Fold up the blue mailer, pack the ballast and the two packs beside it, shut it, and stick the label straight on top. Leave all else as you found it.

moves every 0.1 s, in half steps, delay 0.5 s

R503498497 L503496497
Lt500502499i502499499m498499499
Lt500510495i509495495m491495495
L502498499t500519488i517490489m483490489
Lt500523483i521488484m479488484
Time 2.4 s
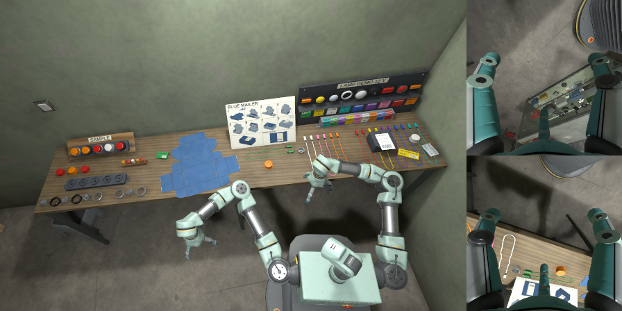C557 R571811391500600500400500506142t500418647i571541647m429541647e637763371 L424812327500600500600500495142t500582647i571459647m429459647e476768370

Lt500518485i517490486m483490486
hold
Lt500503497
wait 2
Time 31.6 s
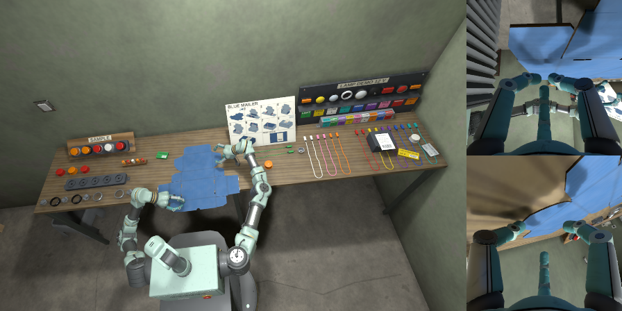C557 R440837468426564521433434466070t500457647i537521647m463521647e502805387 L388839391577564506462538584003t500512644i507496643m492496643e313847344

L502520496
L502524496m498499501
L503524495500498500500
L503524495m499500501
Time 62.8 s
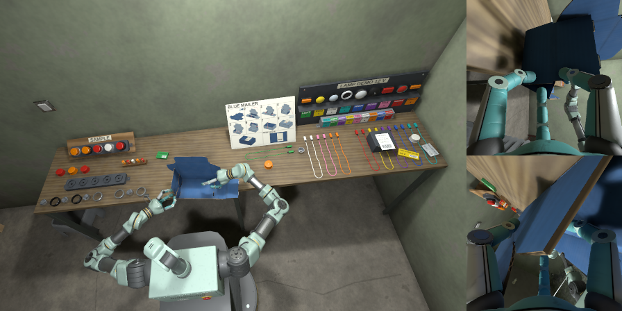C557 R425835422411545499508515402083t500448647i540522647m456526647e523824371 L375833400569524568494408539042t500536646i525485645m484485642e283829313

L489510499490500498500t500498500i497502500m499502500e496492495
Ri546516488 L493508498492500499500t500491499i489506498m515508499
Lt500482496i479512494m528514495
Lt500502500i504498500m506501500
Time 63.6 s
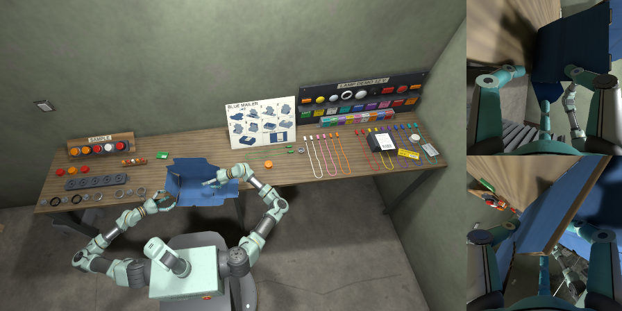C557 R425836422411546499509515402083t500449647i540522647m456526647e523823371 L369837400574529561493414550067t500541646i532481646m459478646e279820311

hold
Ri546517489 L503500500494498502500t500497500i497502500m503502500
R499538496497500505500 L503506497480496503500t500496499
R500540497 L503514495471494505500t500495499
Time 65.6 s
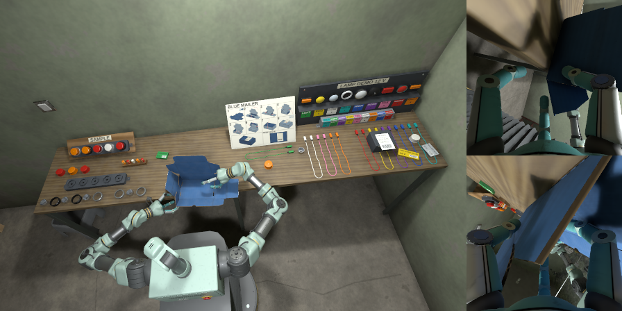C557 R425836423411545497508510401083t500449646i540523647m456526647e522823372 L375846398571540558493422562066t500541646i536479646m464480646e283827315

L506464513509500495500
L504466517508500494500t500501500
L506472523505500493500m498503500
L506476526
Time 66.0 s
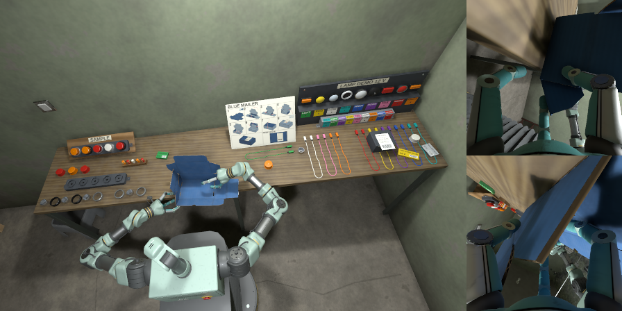C557 R425836423410544497508510401083t500449646i540523647m456526647e522824372 L376842399571537559493419559066t500541646i536479646m465478646e283827316

L504480527503500497500
L502484524507500502500t500501500m499507500
L500486516518500506500
L499484508525500508500m500509500
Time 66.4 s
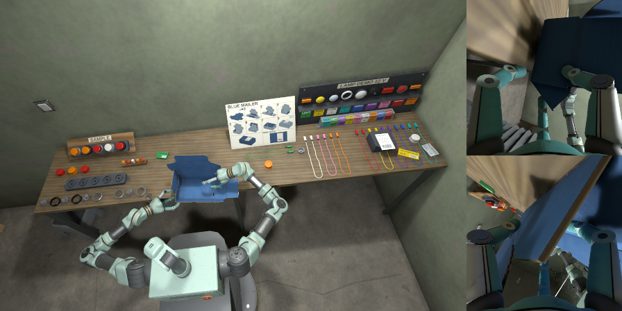C557 R425836423410544497508510401083t500449646i539523647m456526647e522824372 L377837401572532561491417555068t500541647i536479646m466475646e284826318

Ri546516489 L500484503532502511500m497509500
L498484501530502509500t500496499i495503499m503509499
Lt500493499i492504499m507509499
Rt500501501 Li493504499
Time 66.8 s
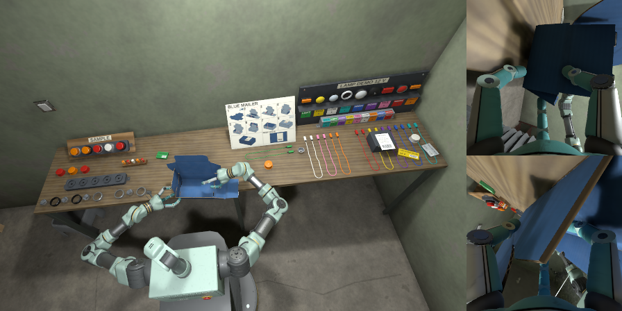C557 R425836423410544497508510401083t500449646i539523647m456526647e522824372 L377835405573530562491415552070t500542647i536479646m463473647e284826320

L500496503
Rt500501500
hold
Lt500502500i503499500m504507499
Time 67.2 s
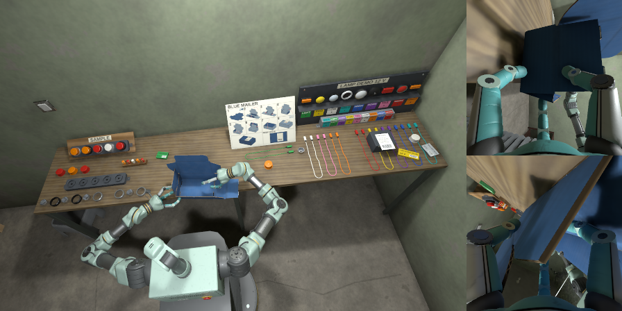C557 R425836423410544497508510401083t500449646i539523647m456526647e522824372 L376833405572524565497407538066t500539646i532481646m461473647e284827318

L508498509497498503500t500503500i504498500m503506499
Ri547516489 L517500515493498503500i504497501m502506500
L525502518487498503500t500503501i503498501m502505500
L529506517480498503500i503498501
L528508513471496505500m501504500e519494552
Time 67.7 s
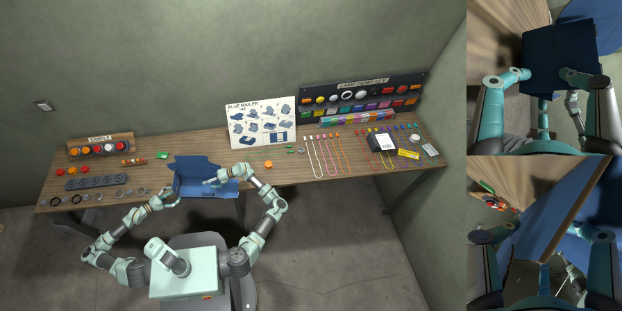C557 R425836423410544497508510401083t500449647i539523647m456526647e522824372 L377832405572523565497407536061t500536646i528483645m462474647e284827318

L527510509464496506500t500501500m500504500
L526516507461494506500
L524524504461494506500
Rt500503500i546517488 L520520502461496503500t500498500i498501500m503505500
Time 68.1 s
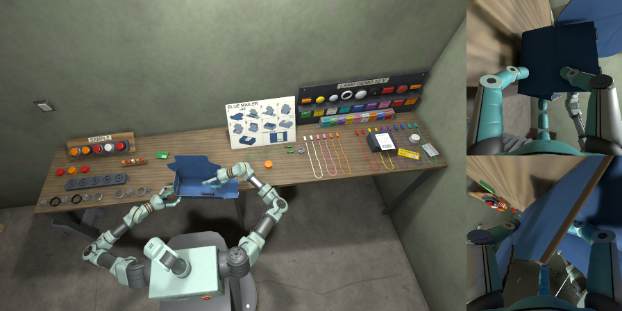C557 R425836423410544497508510401083t500448647i540523647m456526647e522824372 L379833406572527564498409540066t500539646i533481646m462474646e286828322

L513512500460496501500t500496500i496503499m506505500
L510504502458496498500t500495499i492502498m507505499
L508500501456496497500i491499498
Rt500504500 L507498502455496498500t500498500i491496499m502506499
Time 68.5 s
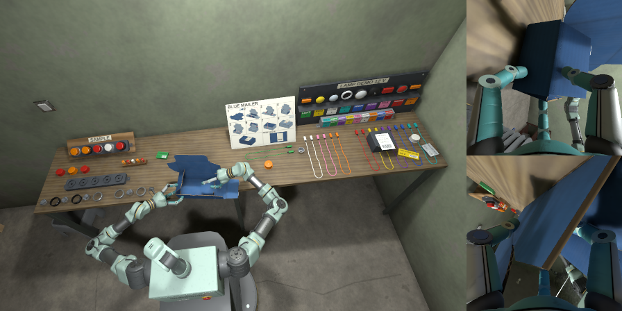C557 R426836423411545497508509401084t500447647i540523647m456526647e522823372 L382834407570540560499417556068t500540646i534480646m462475646e288826330

L507496502453496496500t500500501i491495500m500506500
L507496502453494496500i493497500m499505500
L508496504455494495500t500499500i492499499m500505500
L503498513465506492500t500497500i488500499m503507500
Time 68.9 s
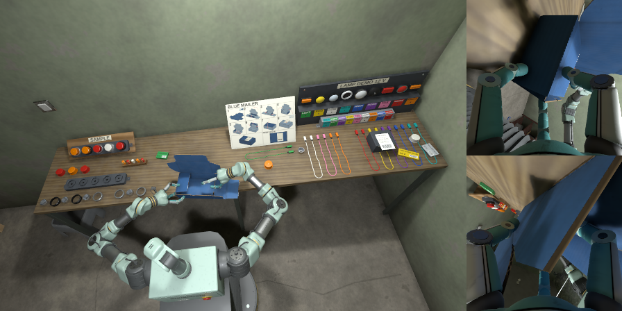C557 R426836423411545497508509401084t500447647i540523647m456526647e522823372 L383835407569551552498430572066t500539645i538484646m465475646e290823335

Rt500504499 L498500527477522488500
L494502541489534483500
L492502550495538481500m503507499
Rt500505500i545517488 L493502552497540480500
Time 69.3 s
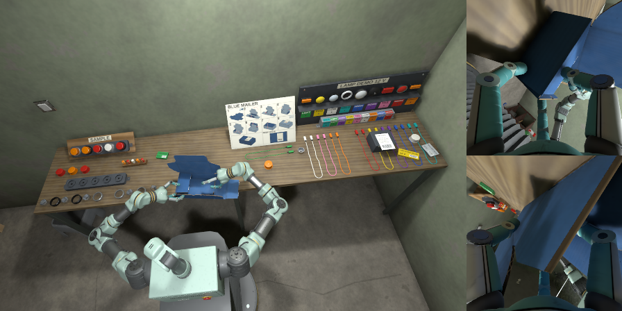C557 R426836423411545497508509401084t500448647i540523647m456526647e522823372 L383834407568560541495448585067t500538646i541483647m466475646e292819341

L492504550498540478500i490505498
L494506546499542480500
L493508542499540480500
L494510528500530484500
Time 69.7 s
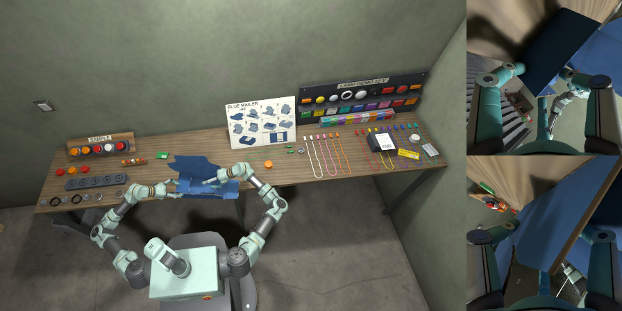C557 R426836423411545497508509401084t500448646i540523647m456526647e522824372 L382833410576560525504458591065t500535645i539479647m465476647e295819345

L493512511498518488500t500495499i494504499m505503499
L494512499t500494499i494504499m507503499
Rt500504501 L496512495497502497500t500493499i493504499m508504499
Lt500492498i492504498m509503498
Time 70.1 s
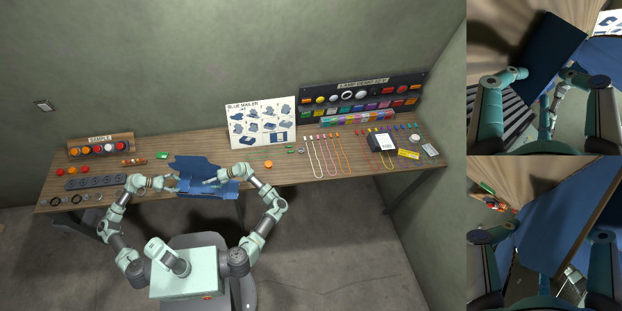C557 R426836423411545497508509401083t500449646i540524647m456526647e523824372 L381833417586551506520457588055t500535645i530482645m468482646e303819354

Ri546516488 Lt500490498i491505498m510504498
Lt500489497i490505497m511504497
Lt500488497i489506497m512504497
R496534495 Lt500486496i489506496m513503496
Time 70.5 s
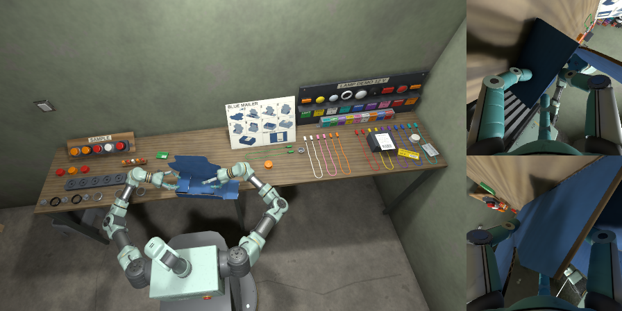C557 R426836423411545497508510401083t500449646i540524647m456526647e523824372 L380833419589545496527455585050t500534646i527485645m469484645e306819356

R496520498 L503514497t500486496i488507496m513503496
R497506505t500504499i546515488 L503518497t500485496i488507496m513503496
R498492514 Lt500487496i490506497
R515484522i513503499m503498500 Lt500491498i496502500m508499499
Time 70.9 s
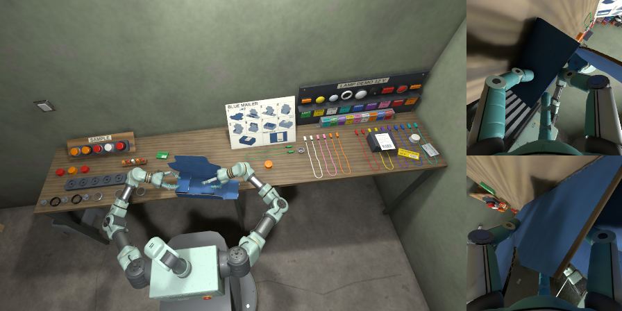C557 R426836423410545498508510401083t500449647i540524647m456526647e523824372 L380833419589545496526454585044t500533646i524487644m472488645e305819356

R551488526t500514498i485489498m516490497 Li499500502m504497500
R587492522t500525495i465479492m530482492 Lt500496499i503498503m502495501
R609494515t500530492i454475484m536479485 Lt500497499i505497503m501495501
R615496503t500496502i502502502m494504503 Lt500498499i506497503m500494501
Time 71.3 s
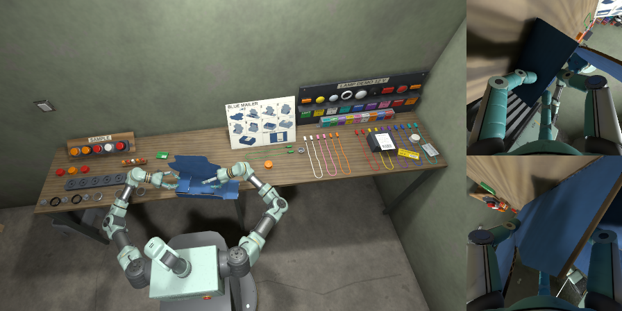C557 R425835423410544497507508401086t500449647i544526647m456526647e522824372 L380833420589545497526454585035t500530646i519490642m476492644e305819356

R615496493t500487504m482511507 Lt500498499i507496503m499494501
R601496483496506495500t500487505i519511508m482511508 Lt500498500
R569490471484518487500t500499501i506504502 Lt500498500i505497502m499494501
R533486461472532478500t500505500i497499500m503498500 Lt500498500
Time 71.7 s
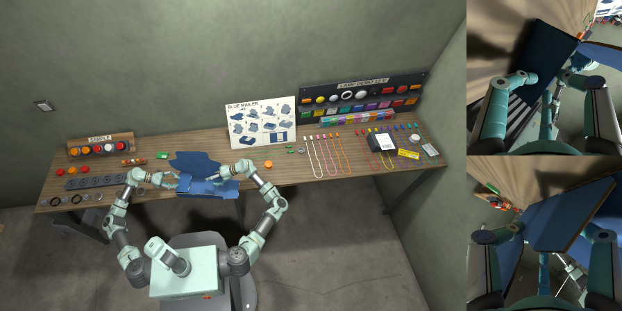C557 R434833427410543497508509401045t500466644i526514643m477513642e526821370 L380833420590544496526454585035t500531646i518490643m476492645e305819356

R508482455466542473500t500506499
R496478454463546470500t500506500i496497500m504497500
R493476457463546470500t500506500i496497500m504497500
R490474459462546472500t500505500i496497500m504498500 Lm502497500
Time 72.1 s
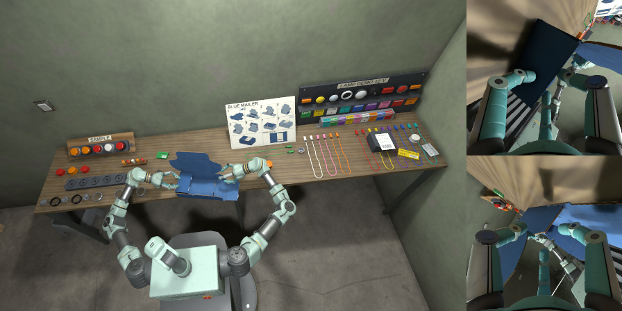C557 R452833426410544498506508401061t500459647i532518646m468519647e535818363 L380833419590544496526454585042t500532646i523487645m474489645e305820356

R489476460462546472500t500506500i496498500m505498500 Li500500501
R491478466466542473500t500505500i496498500m504498500 Lt500497499m502498500
R494484479478528482500t500506498i493496498m507496498
R497492490488514492500t500501500i499499500m501499500
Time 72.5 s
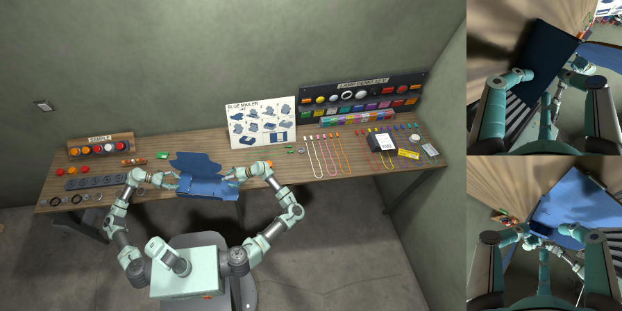C557 R454831420419558508483491402051t500466647i529517647m471516647e542811358 L380833419590544497526454585045t500532647i525486645m472488646e305820356

Ri499500500
Rt500499501m499501501 Li499500500m503498500
Lt500496500
R494498499t500503500i499499500m502499500 Li498501500m504498500
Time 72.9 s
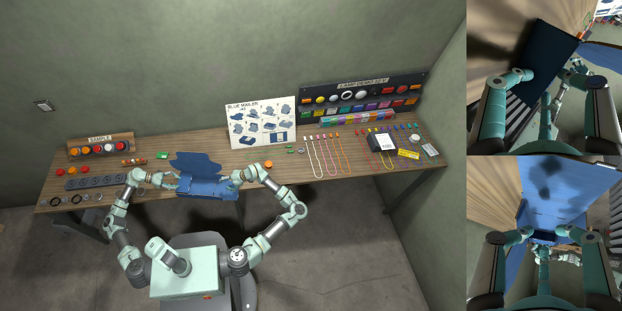C557 R453827414432572514457477413039t500473647i524514647m476514647e542804359 L380833419590544497526454585045t500533646i525486646m472488646e305820356

R460494504499500496500t500503499i498498499m503498499
R412486509497502490500t500511496i488493495m513492494 Lt500497499i499500500m503498500
R372480513495502484500t500505500i497498500m504498500 Li500499500m502497500
R353476515495502484500i497499502m501499502 Lt500498499m501497500
R350478515495502481500t500501502m499500503 Lt500498500i501499500
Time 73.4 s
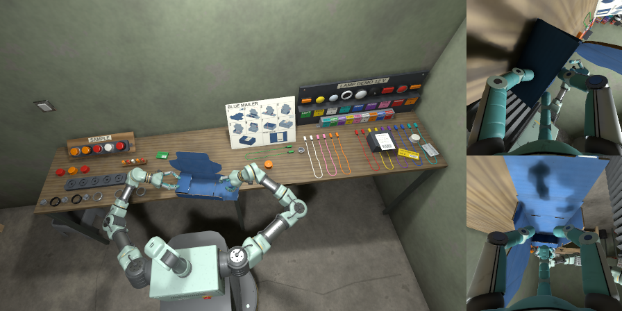C557 R453827413434574514453475415036t500474647i522513646m478513647e542804360 L380833419590544496526454585045t500533646i525486646m472488646e305820356

R350478515496504483500t500503501i498499501m502498501 L500516497t500497500i500499500m502497500
R349480513496504483500t500505500i496497500m504498500 Lt500495499i498501499m504499499
R352482514495504484500t500505500i496497500m505498500
R374496512t500502499i498499499m502499499 Li498501500
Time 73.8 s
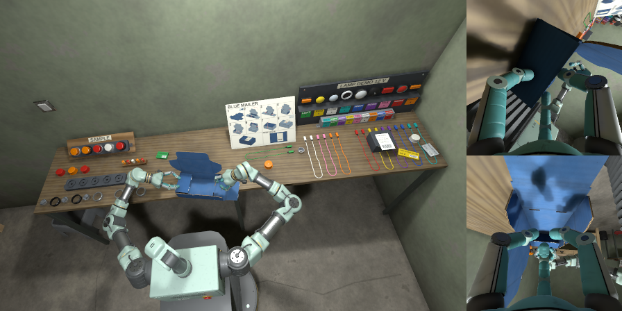C557 R439825415438578513452476416020t500482645i516509645m485509645e529801373 L380833419590544497526454585045t500533646i525486646m472488646e305820356

R402514509t500508496i490494494m511494494 Li498501500
R438534506501500502500t500502499i497499499m503498499
R465548505t500506497i492495496m508495496
R484556503501500504500t500510495i487493492m512493492
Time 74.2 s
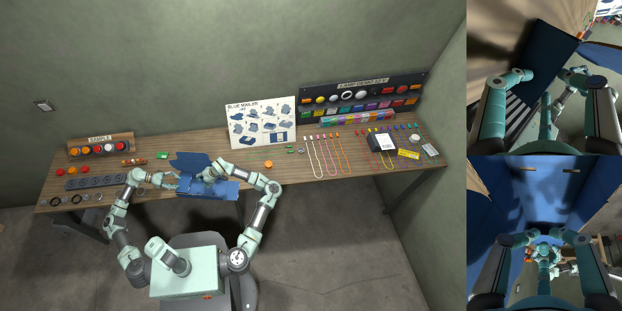C557 R415822417447584512448478417016t500485647i514508647m486508647e505793387 L380833419590544497526453585045t500532646i525486645m472488646e305820356

R491560502501500504500t500511494i486492491m514492490 Lt500496499i499501500m503498500
R490562500501500507500t500505498i493496496m508496496
R486562501502500509500t500498501i501501501m499501501
R481556502502500519500t500494503i505503503m494503503 L499512498496502498500t500493499i497501500
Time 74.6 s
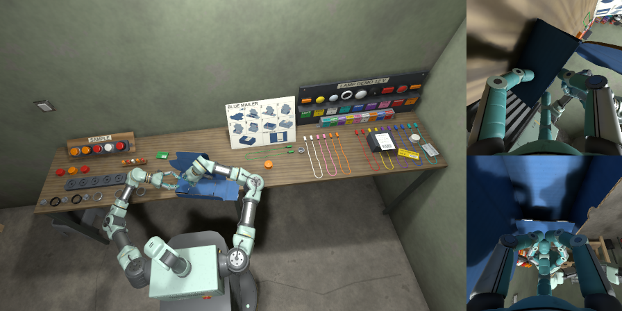C557 R399825419450586511447479418003t500491645i508505644m493504644e492794390 L380833419590544497526453585045t500532646i524486645m473488645e305820356

R477548503504498527500i505503503 L497510500496508488500
R477540503504498537500m495502503 L498506501495512481500i498501500
R478536502505498542500t500499501i501501501m497502503 L498504501494512479500t500495499m501498500
R480526501503498533500 L500502500495510484500i499501500
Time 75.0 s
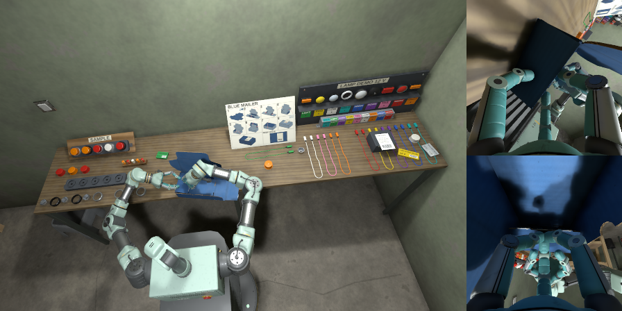C557 R396835419447584511447478418000t500493644i506503643m494504644e492802390 L380833419590544497526454585044t500533646i524486645m473488646e305820356

R482514499503500520500m498502502 Lt500499499i502500500m501498500
R479508499m496502502
R477508500
R477508500t500497501i502500501m492504504 L504498499m500499500
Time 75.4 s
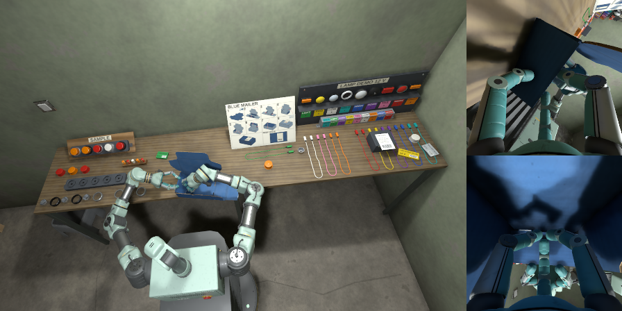C557 R392843420435575512452472417009t500487646i511506646m490506646e495816387 L379833420592538492527452584044t500531647i524485646m473487646e307821357

R480508498i503500501m490505505 L508492504t500498500i498501501m502500500
R483508498t500496502i503500502m489506506 L512486506t500496499i494503499m505502498
R483508498i504501502m488507506 L515480509t500495499i493505499m506503498
R480508498t500496502i504501503m487508507 L517482505t500503501i500502501m498498501
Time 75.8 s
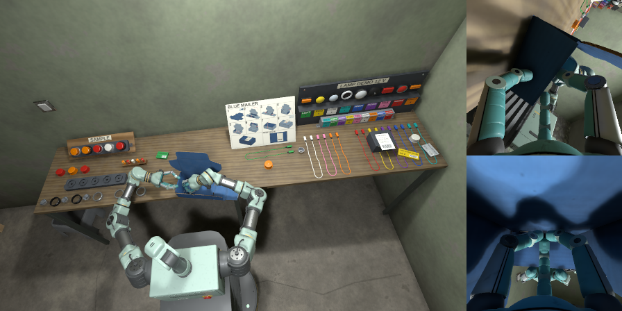C557 R390844420426566513456468416003t500490646i509506646m494503644e495822385 L379833420594533489527452584045t500531646i526485645m473486646e309821358

R478508498m486509507 Li499504501
R476508496i505501503m484510508 L517492496i498505501m495497502
Rt500495502m483511508 Li497508500
Ri506501502m483512508 Li495509500
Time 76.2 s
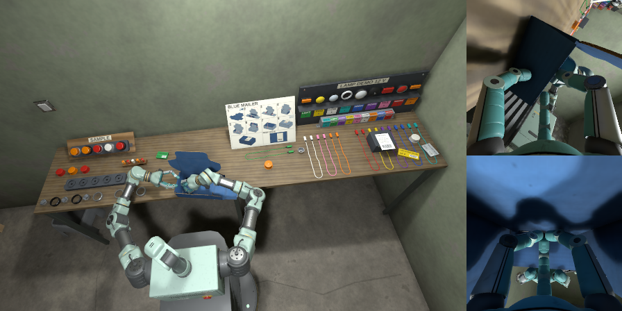C557 R388844421426566514456468416002t500489646i509505645m495502643e494822385 L378832421593534489527453584044t500528645i528481646m476487645e309820359

R485508497499498498500i506501502m482513508 Li494510500
R486508496i507501502m481513507 Li493511500
Rt500494503m481513506 Li493512499
Li492513499
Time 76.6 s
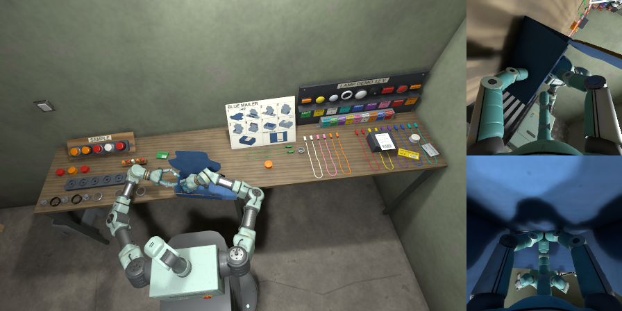C557 R386844421426566514456468416003t500489646i509506646m494502644e492822386 L379830422593534489527453584051t500532647i531478647m473484647e310819360

R502498499500500500500i508501502m480514506 L502498499500500500500i492514499
Rt500493504i508501503 Li491514498
Ri508500503m480514506 Li491514498
Ri508500503m482512505 Li492509497
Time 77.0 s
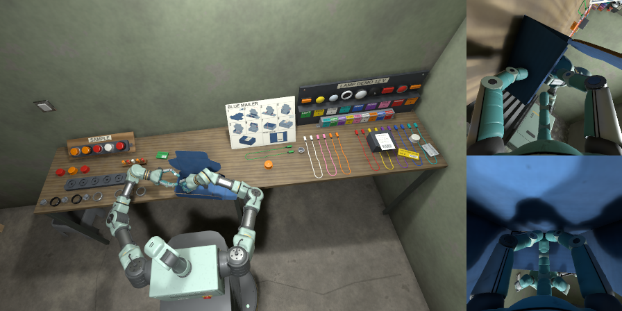C557 R386844421426566514456468416004t500489646i509506646m493504646e492822386 L379830422593535489527453584052t500532647i531479647m473484647e310819360

Ri507499502
R493502495 L509496492
R479508493497498497500 L520494489499502493500i494504498
R467512491m484510505 L530492486500502490500
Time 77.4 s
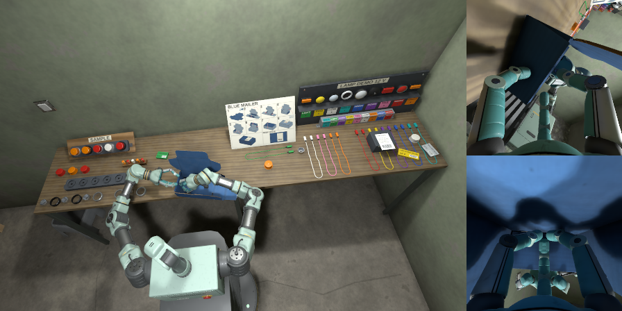C557 R387844422426566514456468416010t500488647i511507647m489507647e493822386 L378830422593536489528453584048t500532647i529487647m472484647e309818360

R464514490t500495501m484510504 L532492485i494503499
R467516491499498496500i505499502 L530494486498504491500
R478516492 L528502490i490500501
R488514494t500496501i506499502m477513508 L525508493i488499501
